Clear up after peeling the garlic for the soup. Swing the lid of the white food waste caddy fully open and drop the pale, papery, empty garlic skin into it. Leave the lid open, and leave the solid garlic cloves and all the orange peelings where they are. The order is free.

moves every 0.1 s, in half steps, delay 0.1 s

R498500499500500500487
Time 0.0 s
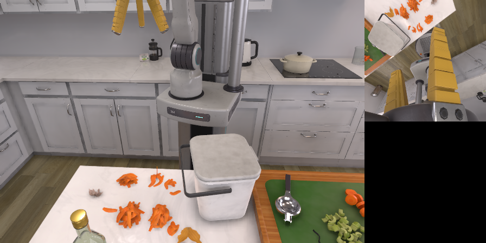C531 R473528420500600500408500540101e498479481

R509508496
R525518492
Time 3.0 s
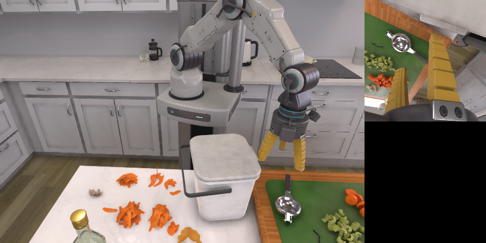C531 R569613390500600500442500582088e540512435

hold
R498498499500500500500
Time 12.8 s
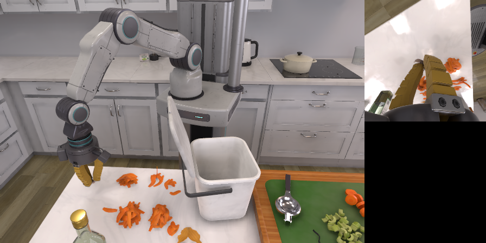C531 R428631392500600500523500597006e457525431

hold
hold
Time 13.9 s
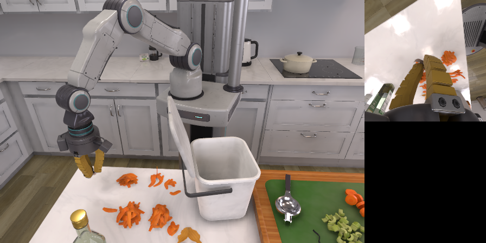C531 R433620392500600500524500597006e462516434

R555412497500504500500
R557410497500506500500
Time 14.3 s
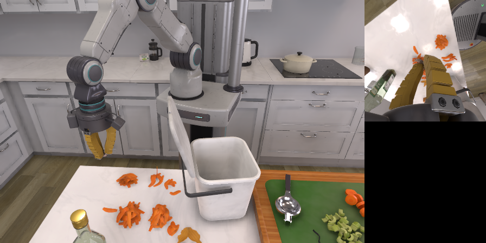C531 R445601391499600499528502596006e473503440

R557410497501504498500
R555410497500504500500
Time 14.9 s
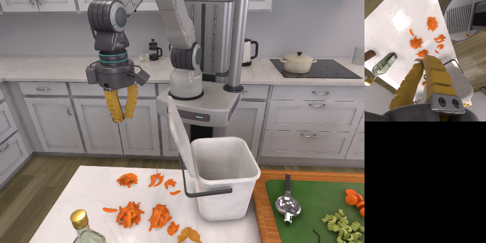C531 R464571390499600498532502595006e487491450

R561414496500504500500
R568422496
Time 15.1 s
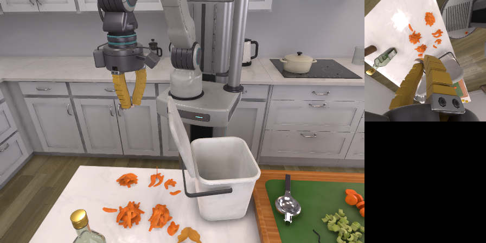C531 R470561389499600497533503594006e491488453

R580436495500502500500
R591452494498504499500
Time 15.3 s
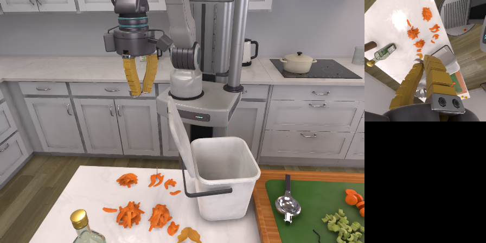C531 R479554389499600497534503594006e494487455

R599476494
R602498493498502499500
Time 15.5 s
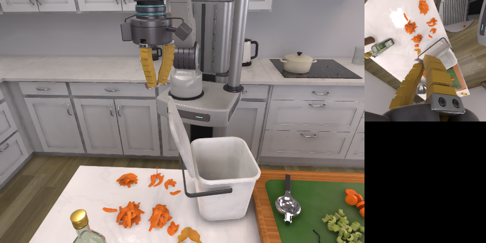C531 R487551389499600496535504593006e496486456

R599526494501502498500
R591548494499504498500
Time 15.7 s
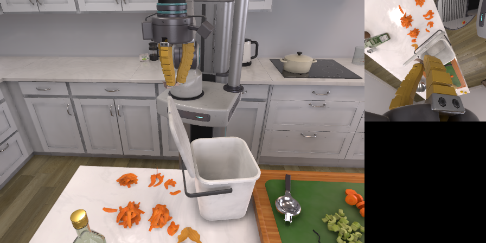C531 R498552388500600496536504593006e500486456

R576570494
R563584497
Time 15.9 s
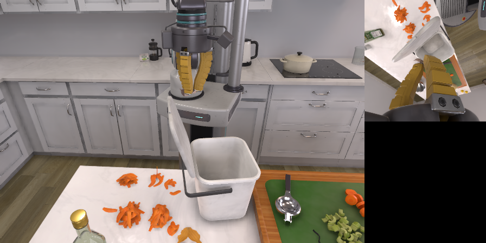C531 R509560387500600496537504593006e505487455

R552594498498502499500
R546596498
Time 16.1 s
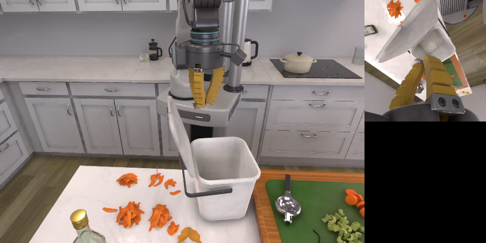C531 R516570387500600496538504592006e508488452

R540596497
R536594498500500500500
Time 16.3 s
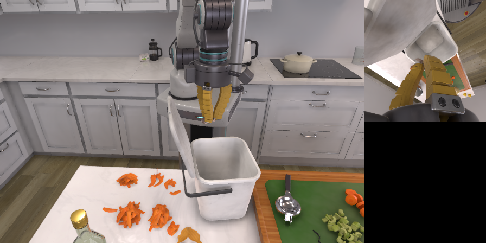C531 R519578387501600496538504592006e509489450

R532590498
R525588501500500500500
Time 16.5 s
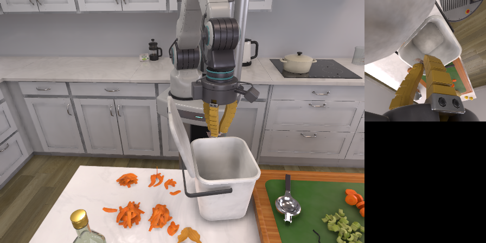C531 R523588386501600496538503592006e511492446

R518584501502500501500
R513582499502498501500
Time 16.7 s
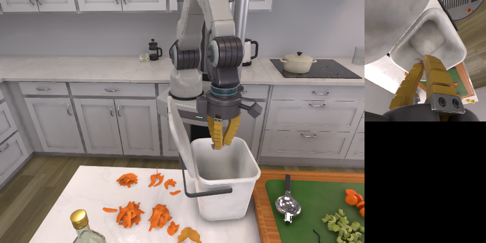C531 R526600386501600497538503592006e514497439

R510580501504498501500
R508578500504498501500
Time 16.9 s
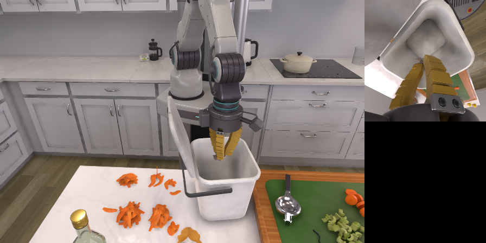C531 R527607386500600498538502593006e515500437

R506566500502498501500
R504552501502498501500
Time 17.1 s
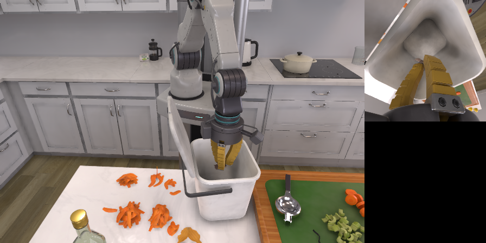C531 R529616386500600500537500593006e518506430

R501528502
R500510500
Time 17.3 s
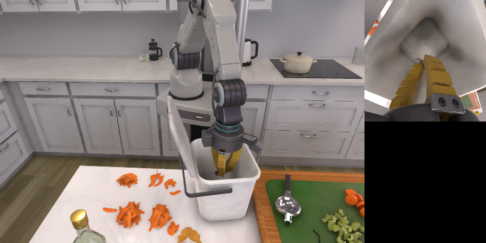C531 R529620386500600501536499593006e518508429

hold
hold
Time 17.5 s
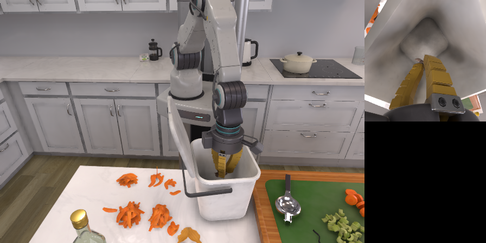C531 R529620386500600500536500593006e519509428

hold
R498498501
R498498501500500500540
R498498501500500500540
R498500499500500500540
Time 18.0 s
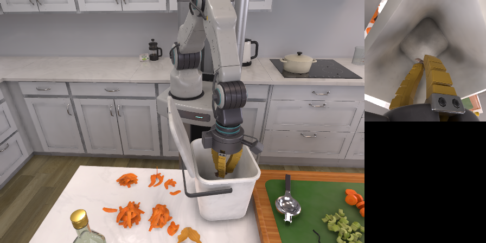C531 R529620386500600500536500593006e518509428

R498500499500500500540
R498500501500500500537
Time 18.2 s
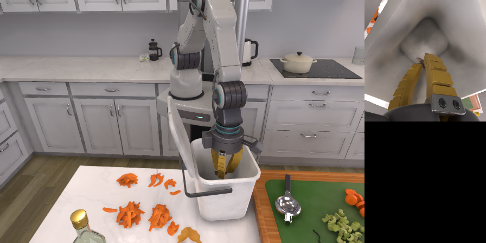C531 R529620386500600500536500593018e518509428

hold
hold
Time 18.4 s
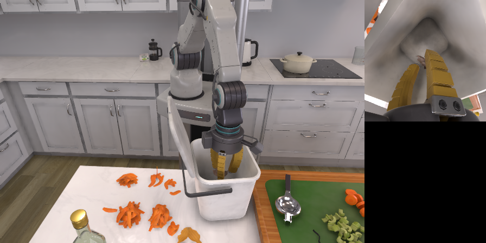C531 R529620386500600500536500593039e518509428

hold
hold
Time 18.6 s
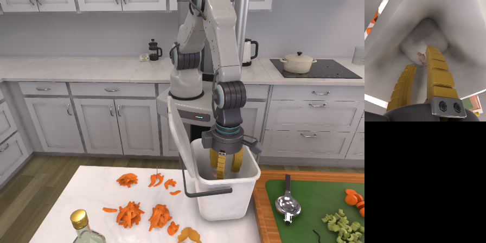C531 R529620386500600500536500593051e518509428

hold
R500490500500500500514
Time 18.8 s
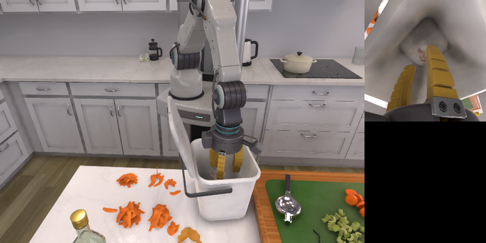C531 R529620386500600500536500593051e518509428

R500472500
R498454499
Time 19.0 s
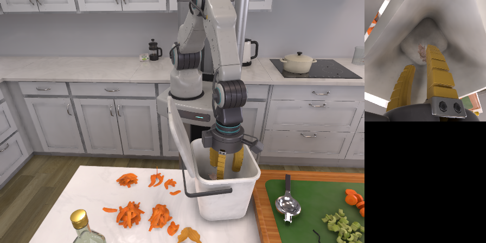C531 R529618386500600501536500593052e518507429

R498442501
R498436501
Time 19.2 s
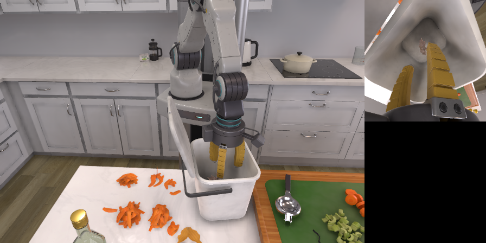C531 R529613386500600500536500593063e518506431

R500432500
R500428500500498500500
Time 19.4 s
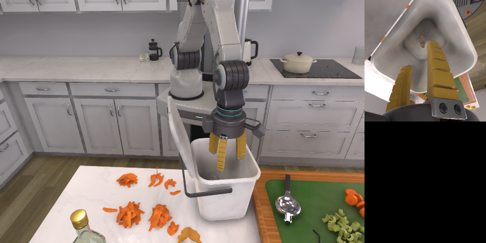C531 R529604386500600500536500593066e517501436

R502426501
R504422501
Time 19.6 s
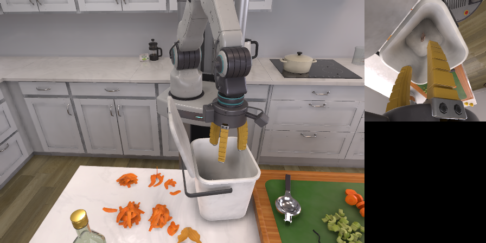C531 R529596386500600500536500593066e516497439

R508418500500498500500
R508426500
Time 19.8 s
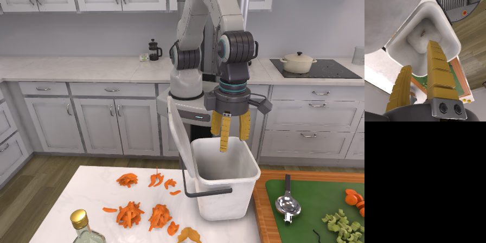C531 R530590386500600500535500594066e516496441

R506442502500498500500
R502464501
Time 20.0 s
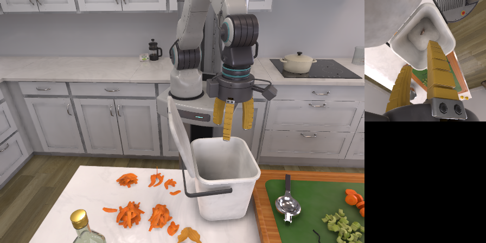C531 R531581386500600500534500594066e515493445

R500484500
hold
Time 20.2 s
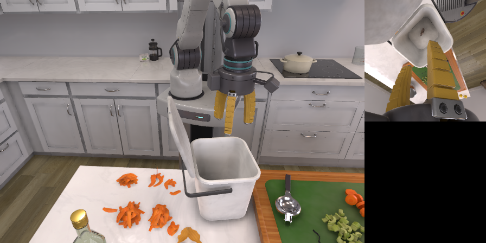C531 R531579386500600500534500594066e515493446

hold
hold
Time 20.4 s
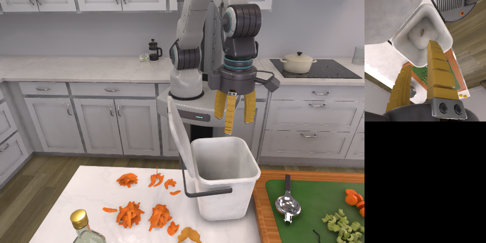C531 R532579386500600500534500594066e515493446

hold
R496500499
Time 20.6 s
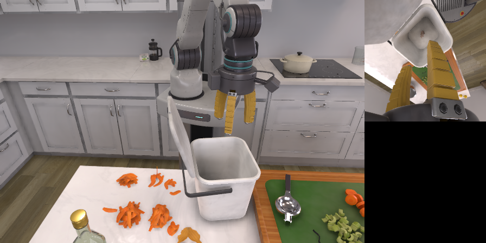C531 R532579386500600500534500594066e515493446

hold
hold
